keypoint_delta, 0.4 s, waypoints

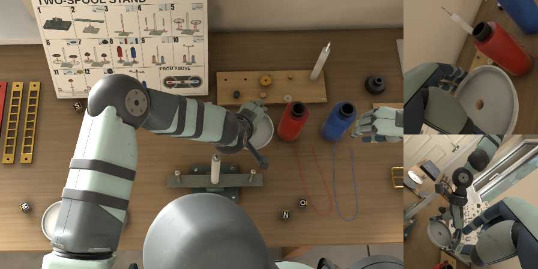R 306 863 312, -42 90 7, -89 -43 17, 7, tips 13 25 104, 13 53 106, 6 36 62, -9 33 55. L 108 1030 394, 2 100 4, -50 4 -86, 81, tips 13 19 99, 18 -95 101, 3 -94 103, -10 -90 103. Base. Camera 1935, -1 94 35, 100 1 0

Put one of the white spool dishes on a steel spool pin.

R499500500505502499497498501t500500500i500500500m500501499r500500500 L506498412502500499498500501t499493502i500506502m500505501r500501500 B500500500
